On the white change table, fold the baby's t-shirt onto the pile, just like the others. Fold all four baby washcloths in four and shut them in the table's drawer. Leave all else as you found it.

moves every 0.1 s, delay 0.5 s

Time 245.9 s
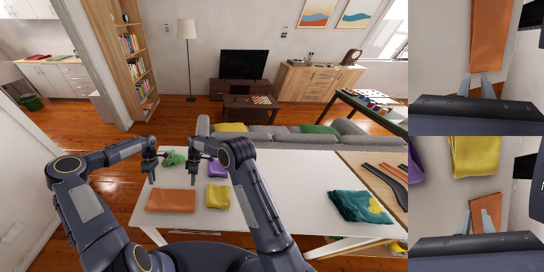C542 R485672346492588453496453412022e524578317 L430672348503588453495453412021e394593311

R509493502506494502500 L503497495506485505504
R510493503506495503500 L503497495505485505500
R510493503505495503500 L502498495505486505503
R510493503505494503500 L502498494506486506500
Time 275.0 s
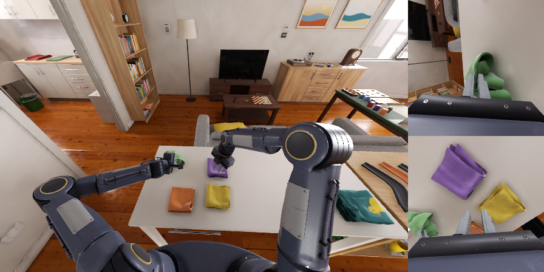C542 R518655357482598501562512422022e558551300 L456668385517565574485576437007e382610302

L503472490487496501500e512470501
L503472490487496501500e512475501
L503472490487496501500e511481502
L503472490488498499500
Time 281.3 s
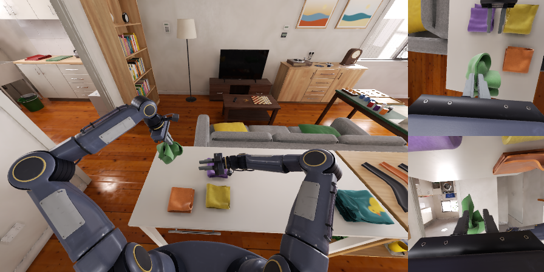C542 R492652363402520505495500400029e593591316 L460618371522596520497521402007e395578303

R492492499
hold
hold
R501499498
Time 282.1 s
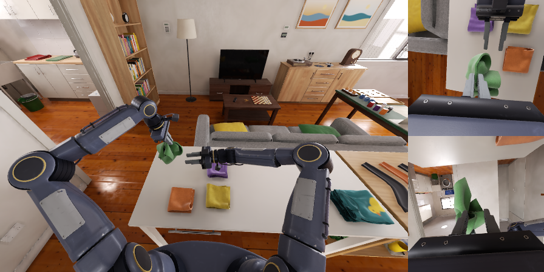C542 R477639363402517505495500400033e587587318 L460618371522596520497521402007e395578303

R499499489501514504497e535548494
R499499490501512503500
R499499491501509503500
R498499491501508502500
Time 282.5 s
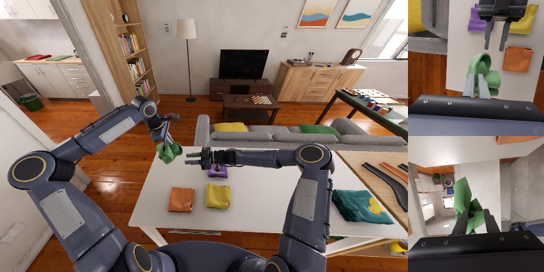C542 R477639361402515512488500401033e591590317 L460618371522596520497521402007e395578303

R499498491501508502500
R501498493502510503500
R500498495502512504500e473589475
R499498496501514504500e467570477
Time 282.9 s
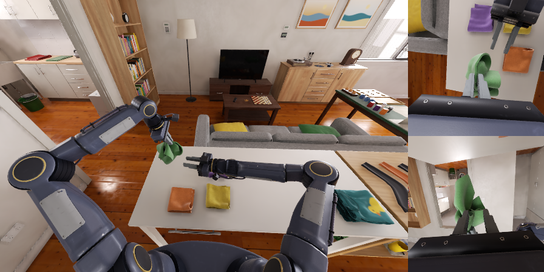C542 R476639357405510530470501405030e603615314 L460618371522596520497521402007e395578303

R499498495501515504497e469550481
R498498496502516504500e477528491
R498499497502517504500e486508502
R501500500500500500500
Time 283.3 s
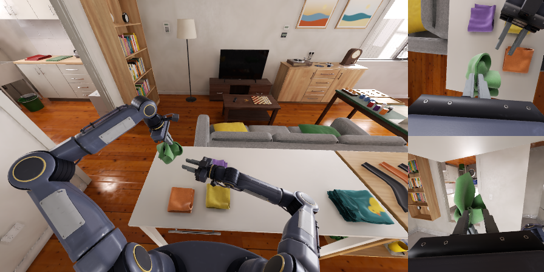C542 R476638355410506543457502410030e599659305 L460618371522596520497521402007e395578303

hold
hold
hold
hold
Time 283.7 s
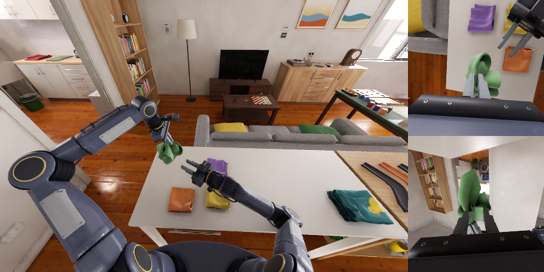C542 R476638354415503553447502415030e592671300 L460618371522595520497521402007e395578303

hold
Re504494503
hold
R501499499e505492503
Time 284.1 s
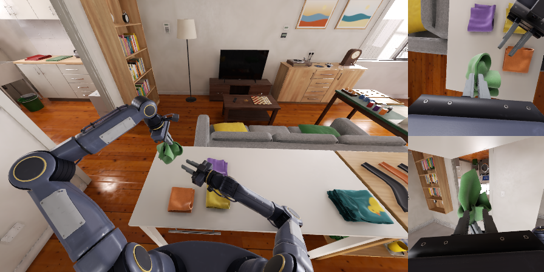C542 R476638355416503554446502416027e592670301 L460618371522595520497521402007e395578303

hold
hold
hold
hold
hold
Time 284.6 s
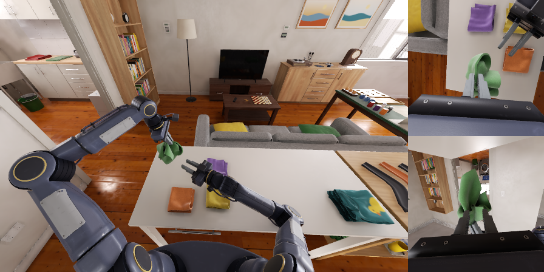C542 R476638354416503554447501416027e593668301 L460618371522596520497521402007e395578303

hold
hold
hold
hold
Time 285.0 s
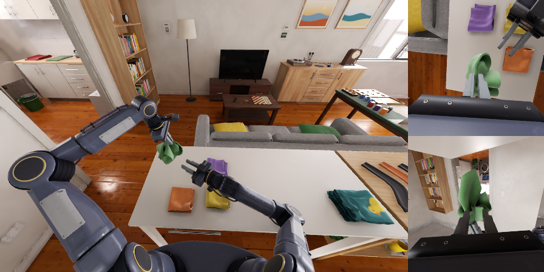C542 R476638354416503553447502416027e594668302 L460618371522596520497521402007e395578303

hold
hold
hold
Re506490505
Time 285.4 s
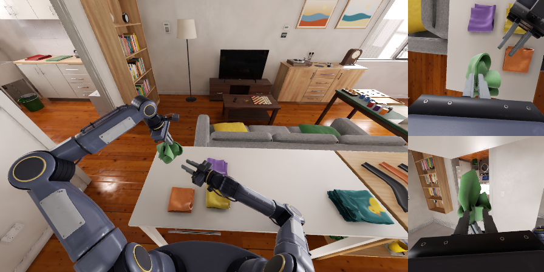C542 R476638354416503553447502416027e594668302 L460618371522596520497521402007e395578303

Re512476510
Re514469513
Re513468512
Re511469511
Re508468511
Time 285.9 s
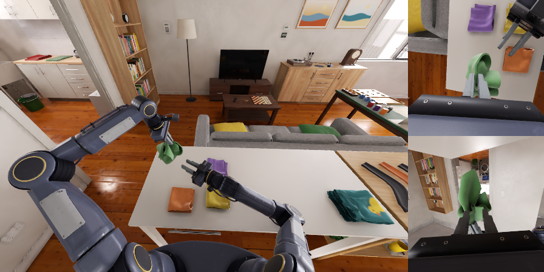C542 R476638355416503554446501416027e595666302 L460618371522596520497521402007e395578303

Re507469510
Re505471509
Re503469509
Re502470508
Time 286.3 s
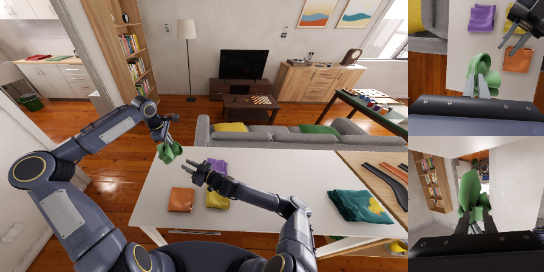C542 R476638354416503554446502416027e600653307 L460618371522596520497521402007e395578303

Re500468508
Re498467508
Re496464508
Re495464507
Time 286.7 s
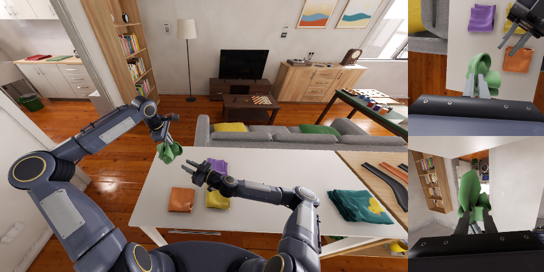C542 R476638354416503553447502416027e603639312 L460618371522596520497521402007e395578303

Re495474505
hold
hold
hold
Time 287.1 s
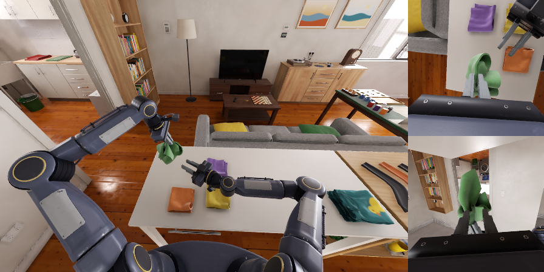C542 R476638354416503554447502416027e602624315 L460618371522596520497521402007e395578303

hold
R498498498500503500500
R496497497500507501500
R494497496501510501500
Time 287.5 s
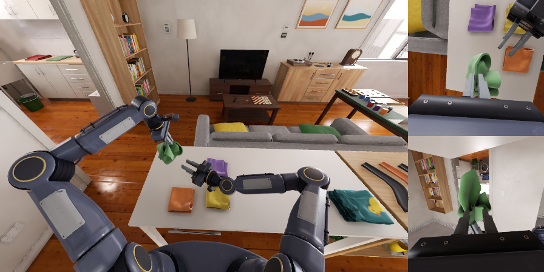C542 R476638354416503553447502415027e601618316 L460618371522596520497521402007e395578303

R493497496500512501500
R492496496500513501500
R491496498501514501500
R491496499500514501500
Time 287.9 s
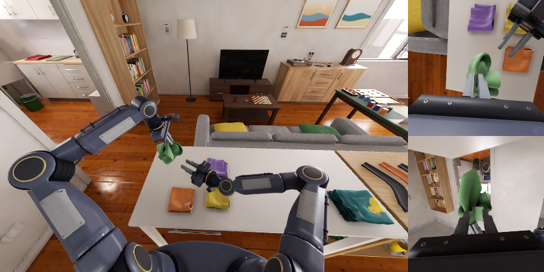C542 R474637354419502559441501419027e598616318 L460618371522596520497521402007e395578303

R491496500500513501500
R491495501500514501500e462505514
R490495502500514500500e460503511
R489495501500514500500e459505509
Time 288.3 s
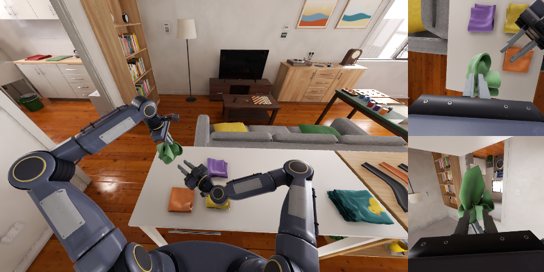C542 R471636353431501572428501431027e586616325 L460618371522596520497521402007e395578303

R489495501501513500500
R491496501501511500500
R494497500500508500500
R497498499500505500500
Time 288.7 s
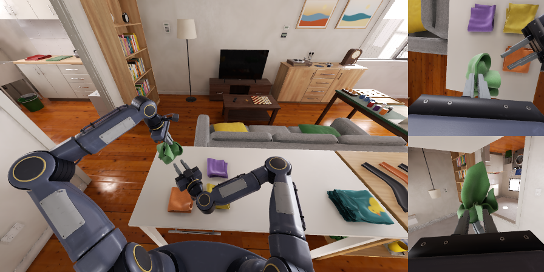C542 R466634354449501586414500449027e570618330 L460618371522596520497521402007e395578303

hold
hold
hold
R501499502
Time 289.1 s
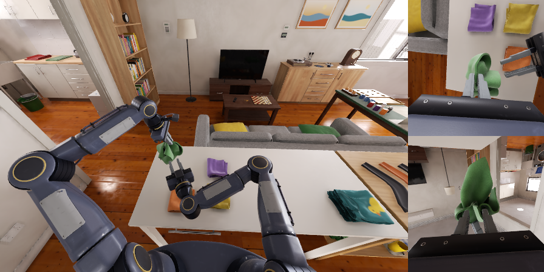C542 R463633355461500592408500461027e556620332 L460618371522596520497521402007e395578303

R500499505
R500499507
R500499508500499501500
R500499509
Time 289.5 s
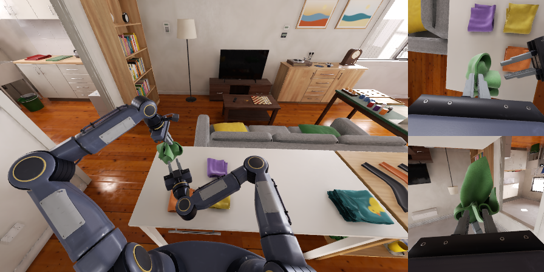C542 R462633355463500593407501463027e554621332 L460618371522596520497521402007e395578303

R499499509
R499499508
R500499505
R501499502
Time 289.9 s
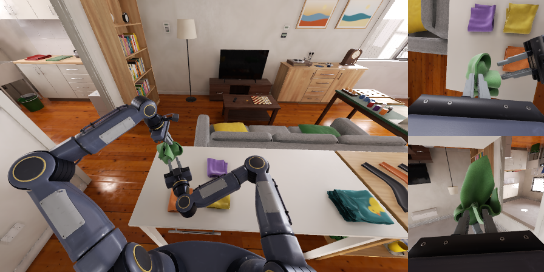C542 R462633359462500593407500462027e555620332 L460618371522596520497521402007e395578303

hold
hold
hold
hold
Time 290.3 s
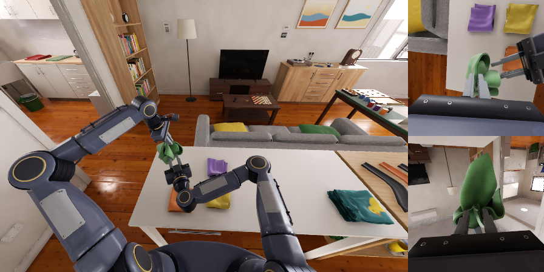C542 R461633362462500593407500462027e556620332 L460618371522596520497521402007e395578303

R501499499500500500495
hold
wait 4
R501499499500500500495
hold
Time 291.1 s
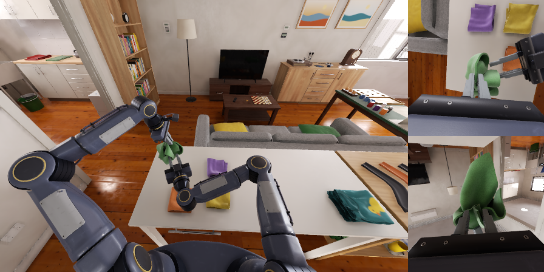C542 R461633362462500593407500462022e557620332 L460618371522596520497521402007e395578303

hold
hold
R500499498500500500495
hold
hold
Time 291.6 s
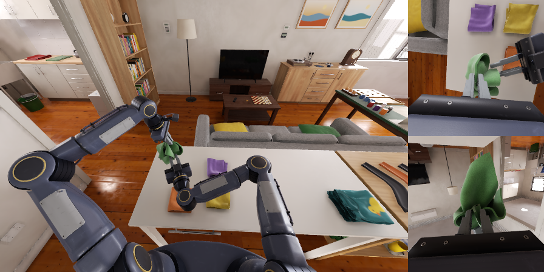C542 R461633362462500593407500462017e557620332 L460618371522596520497521402007e395578303

hold
R501499499500500500494
R501499499500500500494
hold
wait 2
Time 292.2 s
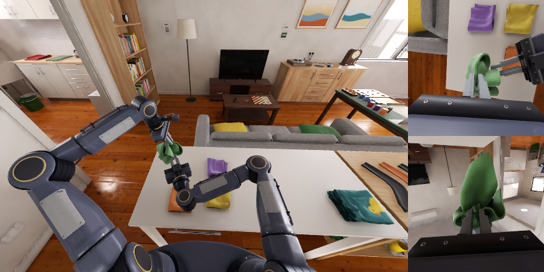C542 R461633362462500593407500462012e556620332 L460618371522596520497521402007e395578303

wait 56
R501499499500500500505
hold
hold
hold
R501499499500500500495
hold
hold
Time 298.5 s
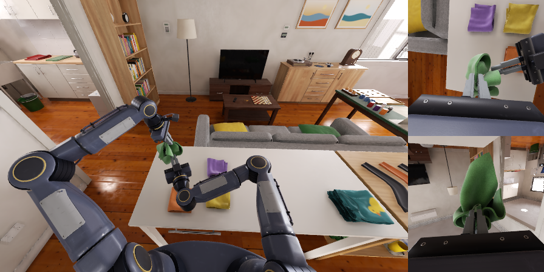C542 R461633362462501593407500462007e556620332 L460618371522596520497521402007e395578303

hold
hold
hold
hold
hold
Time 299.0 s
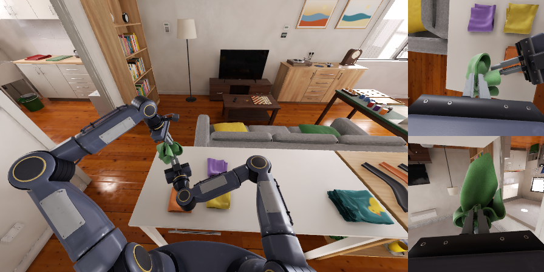C542 R461633362462501593407500462003e556620332 L460618371522596520497521402007e395578303

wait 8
R502500499501499500500
R504501498502498499500
R505502498502497498500
R506501499501497498500
R506501499501497498500
R505502498501497497500
R505502498501497497500
R506502499502497498500
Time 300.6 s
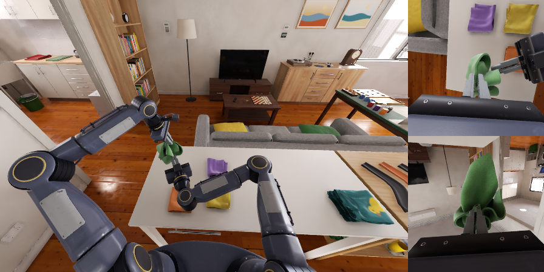C542 R462634362460499592408502460003e559619332 L460618371522596520497521402007e395578303

R506501499502497498500
R505501498501497498500
R505502498501497498500
R505502498501497498500
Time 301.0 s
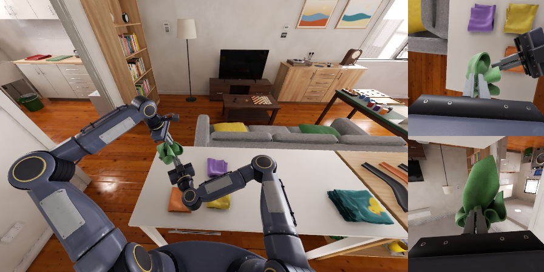C542 R464635362456500590410506456003e563618332 L460618371522596520497521402007e395578303

R506502498501497497500 L500498499500500500496
R506502498501497497500 L500498499500500500497
R506502498501497498500
R506503498502497498500
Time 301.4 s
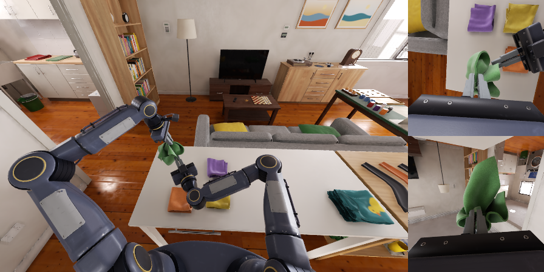C542 R466635362452499588412509453003e567617331 L460618371522596520497521402007e395578303

R506503498502497498500
R506502498501497498500
R506503498501497497500
R506504497501498497500 L500497499501500501509
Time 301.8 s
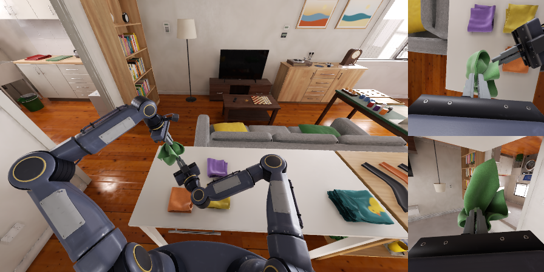C542 R468636362448499585415514449003e571615330 L460618371523595519497521402005e395578303

R507504497501498497500
R507503498501497498500 L500497500500500501509
R506503498501497498500
R506503498501497497500 L499498500
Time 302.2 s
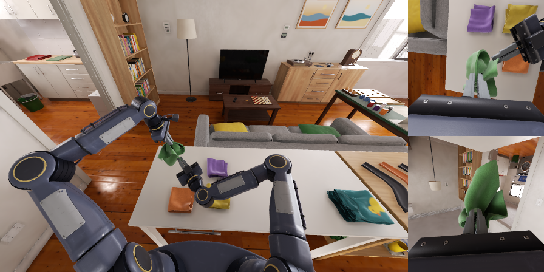C542 R469637362445499583418517446003e575614329 L460619371523595519497520402005e395578303

R506503497501497497500
R507503498501497498500
R506501498501497498500 L501497499501500500500
R504501499501498498500
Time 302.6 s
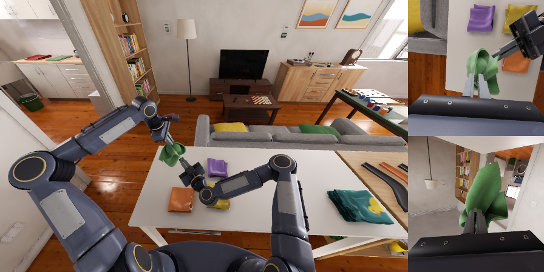C542 R472638361441499581421521443003e579613328 L460618371522596519497520402007e395578303

L500499498500500500497
L500500498
hold
L501499499500500500509
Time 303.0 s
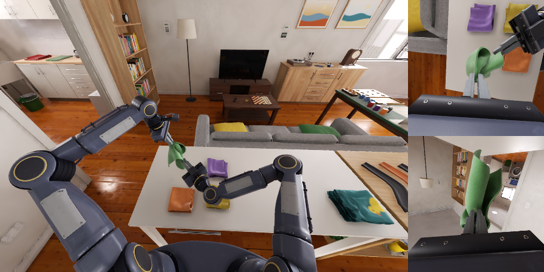C542 R474640361438500578424525440003e583612326 L460618371522596520497521402006e395578303

L501499499500500500497
hold
hold
hold
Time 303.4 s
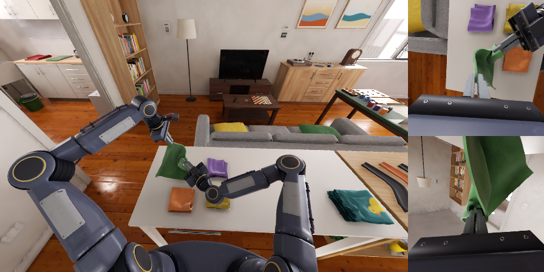C542 R474640361437500578425526439003e583611326 L460618371522596520497521402005e395578303

L501499499500500500509
hold
hold
hold
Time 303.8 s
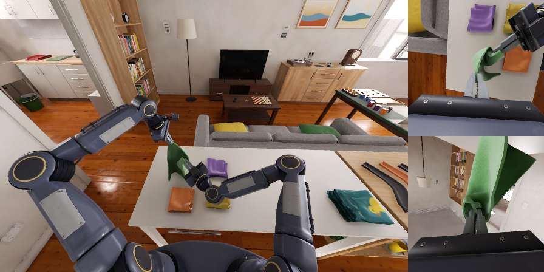C542 R474640361437500578425526439003e583611326 L460618371522596519497521402002e395578303

hold
hold
hold
hold
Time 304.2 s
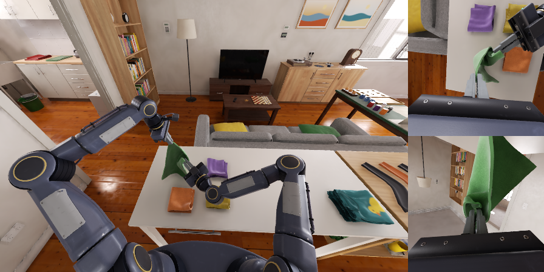C542 R474640361437500578425526439003e583611326 L460618371522596519497521402002e395578303

hold
hold
hold
hold
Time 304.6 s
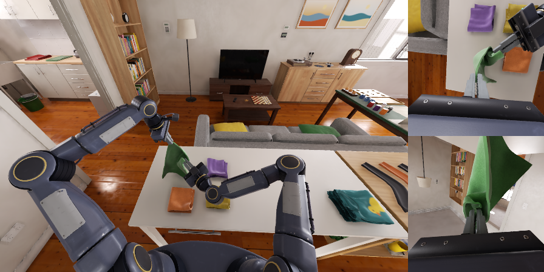C542 R474640361437500578425526439003e583611326 L460618371522596519497520402003e395578303

hold
hold
hold
hold
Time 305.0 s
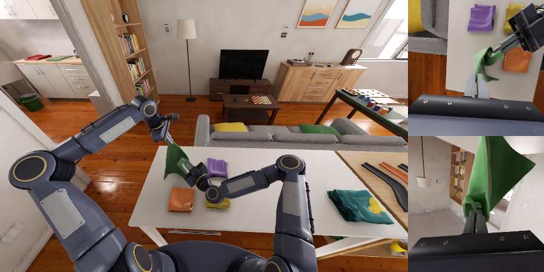C542 R474640361437500578425526439003e583611326 L460618371522596519497521402003e395578303

hold
hold
hold
hold
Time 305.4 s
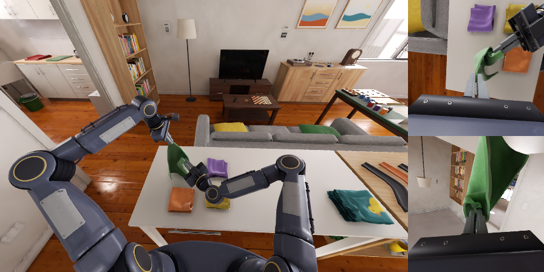C542 R474640361437500578425526439003e583611326 L460618371522596519497521402003e395578303

hold
hold
hold
hold
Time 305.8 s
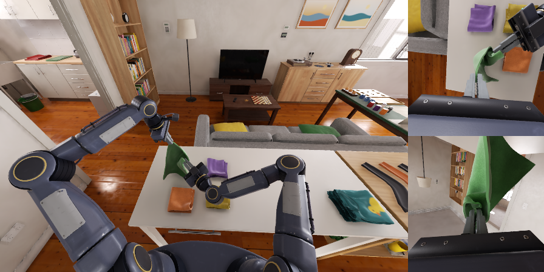C542 R474640361437500578425526439003e583611326 L460618371522596519497521402003e395578303

hold
hold
hold
hold
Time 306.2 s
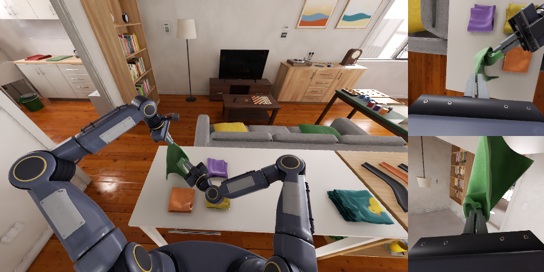C542 R474640361437500578425526439003e583611326 L460618371522596519497521402003e395578303

hold
hold
hold
hold
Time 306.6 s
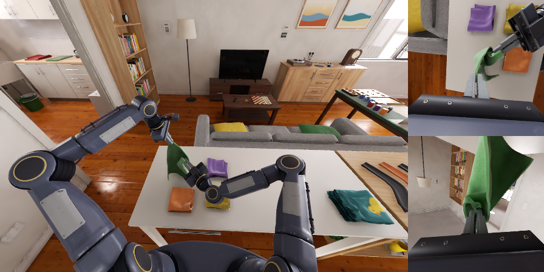C542 R474640361437500578425526439003e583611326 L460618371522596519497521402003e395578303

hold
hold
hold
hold
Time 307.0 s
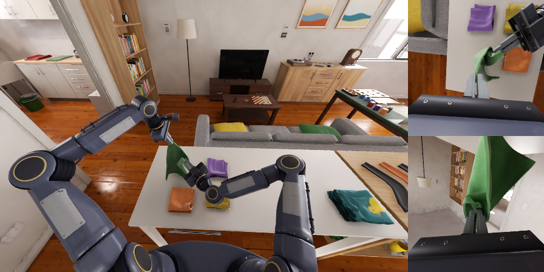C542 R474640361437500578425526439003e583611326 L460618371522596519497521402003e395578303

hold
hold
hold
hold
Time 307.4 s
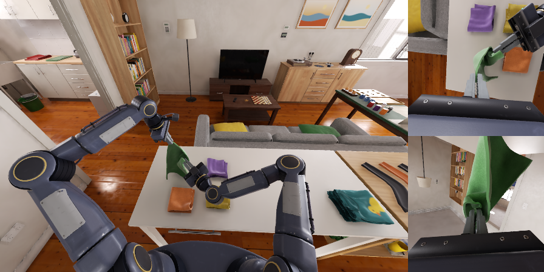C542 R474640361437500578425526439003e583611326 L460618371522596519497521402003e395578303

hold
hold
hold
hold
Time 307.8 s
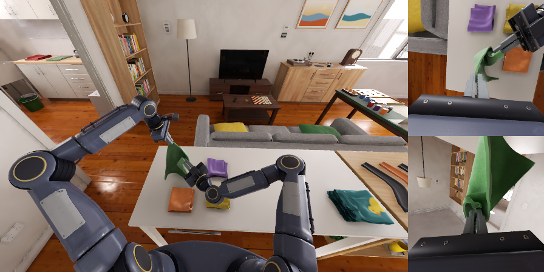C542 R474640361437500578425526439003e583611326 L460618371522596519497521402003e395578303

hold
R501498499502499497500 L499499499501500500490
R501497500505497493500
R501497501507496490500 L498500500500500501500
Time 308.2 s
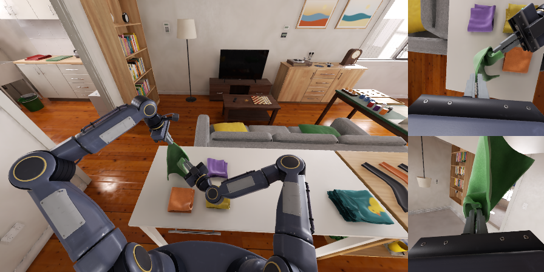C542 R474640361437500578425526439003e583611326 L460618371522596519497521402003e395578303

R502497502508496487500 L497500501
R503497502509496486500 L497500501
R503496501509496486500 L497499500
R502496501509496487500 L497499501
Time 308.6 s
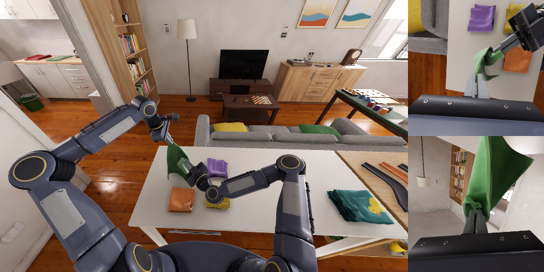C542 R474640361436501577428532439003e584609325 L459618371522595520497521402003e395578303

R502496502509496486500 L497499501500500501500
R502496503509496486500 L497500501
R502496502509496486500 L498499501
R502497501509496486500 L497499501501499501500
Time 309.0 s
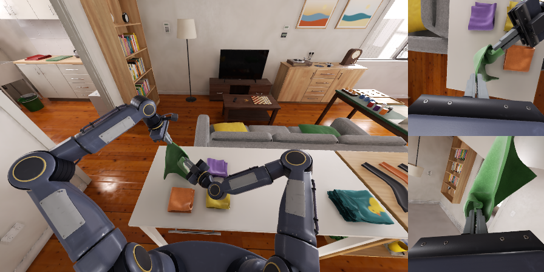C542 R475638362432505573440553440003e584598323 L458618372521596520497521402002e395578303

R502497502509496486500 L497500501
R502496502509496487500e493477491 L497500500
R503496502509496487500 L497499501
R502495502509495487500 L497499501
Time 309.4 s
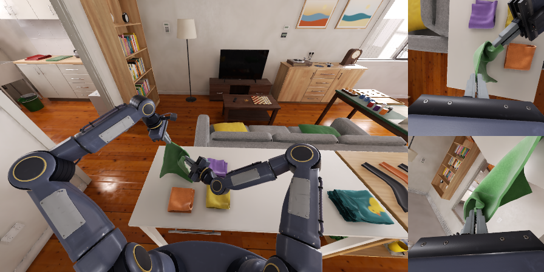C542 R476637364429509570454569445003e583588320 L457618373521596520497521402002e395578303

R502495502509495487500 L498500501500500501500
R502496502509495487500 L497500501
R502497502509495487500 L497499501
R502496502509495487500 L497499501
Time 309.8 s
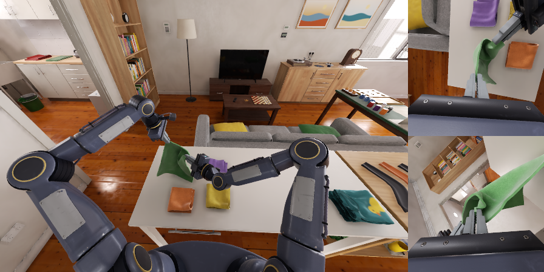C542 R477636365427514567473584453003e580578316 L455618374520596520497521402002e394578302

R503495502509495487500 L497500501500500501500
R503496502509494486500 L496500501
R502496502509494487500 L497499501
R503496503509495487500 L497499501
